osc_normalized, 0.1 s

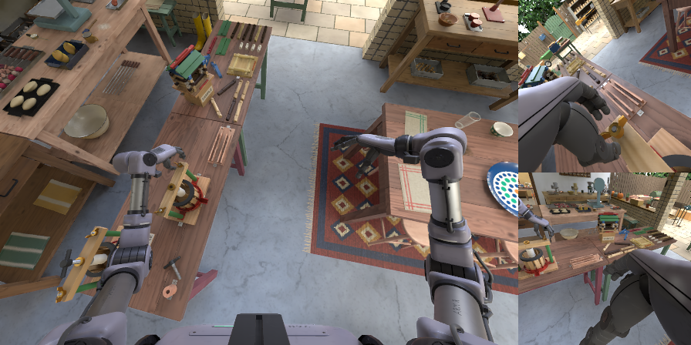R 461 -291 458, -26 42 -87, 86 52 0, 96, tips 15 -12 123, 26 105 124, 5 106 125, -16 106 122, -40 102 103. L 552 379 248, 2 -3 -100, -89 46 -3, 46, tips 15 -17 124, 23 -77 125, 5 -77 126, -11 -40 66, -27 -38 59. Base. Head 0 69. Camera 216 0 981, 36 0 -93, 0 -100 0

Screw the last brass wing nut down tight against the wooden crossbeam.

[0.000, 0.000, 0.000, 0.000, 0.000, 0.000, -1.00, 0.000, 0.000, 0.000, 0.000, 0.000, 0.000, 0.000, 0.000, 0.000, 0.000, 0.000, 0.000, 0.000, 0.000, 0.000, 0.063, -0.009, 0.003, 0.006, 0.000, 0.033, 0.04, 0.000, 0.000, 0.000, 0.000, 0.000, 0.000, 0.000, 0.000, 0.000, 0.000, 0.000, 0.000, 0.000, 0.000, 0.000, 0.000, 0.000, 0.000, 0.000, 0.000]
